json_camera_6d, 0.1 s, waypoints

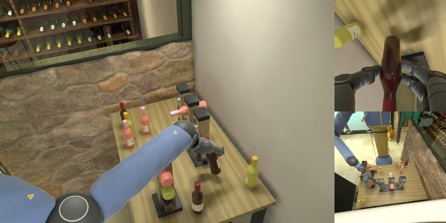R 196 191 1143, 48 38 79, -88 12 47, 40, tips 0 -31 176, 15 31 178, -15 31 178. Base. Camera 1010, -8 -79 -61
{"arm": {"position": [0.196, 0.191, 1.143], "rotation": [-0.081, 0.918, -0.387, -0.875, 0.121, 0.468], "gripper": 0.040, "thumb": [0.000, -0.031, 0.176], "index": [0.015, 0.031, 0.178], "middle": [-0.015, 0.031, 0.178]}, "base": [0.000, 0.000, 0.000]}

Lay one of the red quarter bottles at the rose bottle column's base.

{"arm": {"position": [0.182, 0.187, 1.138], "rotation": [-0.027, 0.891, -0.453, -0.883, 0.191, 0.429], "gripper": 0.025, "thumb": [0.000, -0.011, 0.170], "index": [0.015, 0.017, 0.174], "middle": [-0.015, 0.016, 0.174]}, "base": [0.000, -0.001, 0.000]}
